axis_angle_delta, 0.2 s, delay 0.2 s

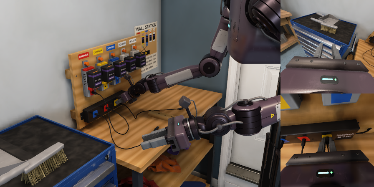R 628 -426 94, 70 -39 -60, -49 -87 0, 12. L 409 290 288, 94 0 -35, 0 -100 0, 30. Base. Camera 340 984 719, 11 -92 -37, -99 -11 -3

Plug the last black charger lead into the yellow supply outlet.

right position: -0.2 0.1 0.0; rotation: 0.11 0.99 0.00 0.6; gripper: 3.1
left position: 0.0 0.0 0.0; rotation: -0.58 -0.81 0.05 0.1
base: 0.0 0.0 0.0
